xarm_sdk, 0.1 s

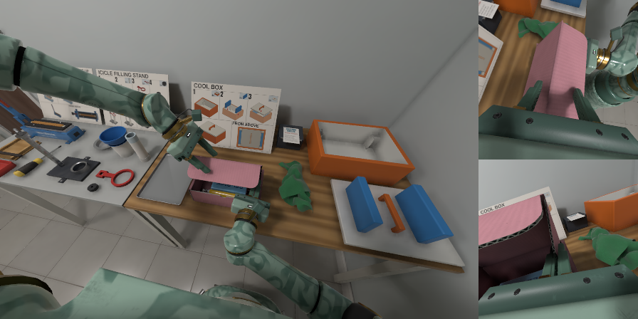R 465 15 111, 99 -10 -7, -10 -99 -7, 2. L 457 174 204, 0 -61 -79, -100 2 -2, 60. Base. Head 11 49. Camera 151 16 588, 65 13 -75, 20 -98 0
right.set_servo_cartesian([464.6, 15.0, 110.6, -135.0, -84.2, -50.8])
right.set_gripper_position(17)
left.set_servo_cartesian([457.4, 173.7, 204.1, -178.8, -37.8, -91.8])
left.set_gripper_position(466)
base.move(0.0, 0.0, 0.0)
head.move(11.4, 48.6)

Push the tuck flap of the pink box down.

right.set_servo_cartesian([465.3, 14.8, 109.9, -141.2, -83.7, -45.0])
right.set_gripper_position(3)
left.set_servo_cartesian([469.9, 174.2, 181.6, -178.2, -37.7, -92.2])
left.set_gripper_position(465)
base.move(0.0, 0.2, 0.0)
